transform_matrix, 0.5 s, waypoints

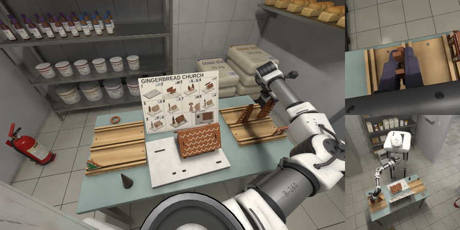R 926 -288 175, 34 -55 -76, -85 -53 0, 8. Base. Head 19 47. Camera 245 26 640, 64 22 -73, 32 -95 0
matrix: 0.401 -0.850 0.342 0.926 -0.650 -0.527 -0.547 -0.288 0.645 -0.003 -0.764 0.175; gripper: 0.008
base: 0.000 0.000 0.000
head: 0.331 0.821

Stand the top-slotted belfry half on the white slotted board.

matrix: 0.711 -0.448 0.542 0.833 -0.348 -0.894 -0.281 -0.218 0.611 0.011 -0.792 0.263
